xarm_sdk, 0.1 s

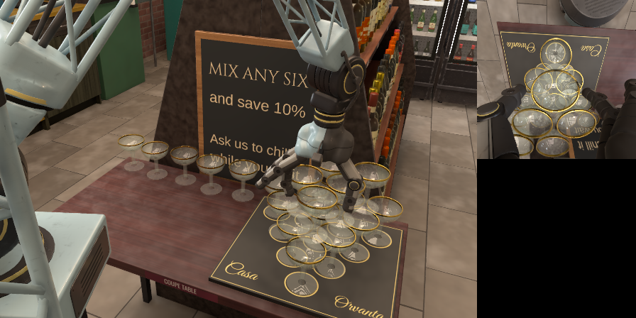R 423 -493 217, 2 2 -100, 35 93 3, 109, tips 0 -71 176, 30 122 159, 0 61 178, -30 121 160. Base. Camera -348 -346 721, 88 3 -48, 4 -100 2
arm.set_servo_cartesian([423.4, -492.9, 216.5, 178.4, 0.8, 159.2])
arm.set_gripper_position(606)
arm.move_thumb(0.0, -71.0, 176.3)
arm.move_index(30.3, 121.8, 159.0)
arm.move_middle(0.0, 61.0, 178.5)
arm.move_ring(-30.3, 120.8, 160.0)
base.move(0.0, 0.0, 0.0)

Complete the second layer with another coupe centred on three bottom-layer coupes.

arm.set_servo_cartesian([423.3, -491.7, 250.3, 178.4, 0.8, 159.2])
arm.set_gripper_position(578)
arm.move_thumb(0.0, -66.0, 176.3)
arm.move_index(30.3, 124.6, 156.4)
arm.move_middle(0.0, 61.1, 178.4)
arm.move_ring(-30.3, 124.4, 156.9)
base.move(0.1, 0.0, 0.0)
